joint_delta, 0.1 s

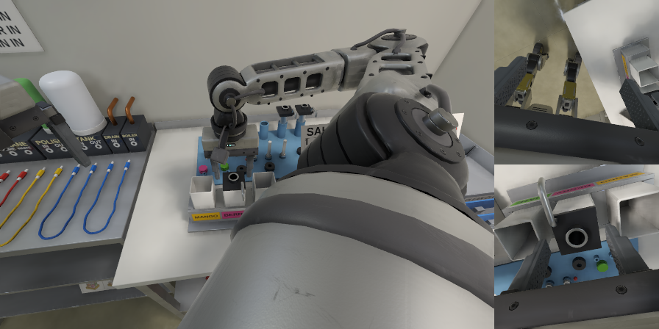R joints 113 95 -122 136 -97 86 -82, 272 -342 174, 0 0 -100, 82 57 0, 65. L joints 117 -1 -99 80 -62 86 -102, 396 -78 335, 0 0 -100, 0 -100 0, 110. Torso joints 466. Base. Head -61 46. Camera 80 -70 541, 34 -61 -72, -87 -49 0

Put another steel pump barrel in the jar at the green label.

R522503544505546548498500 B500500500
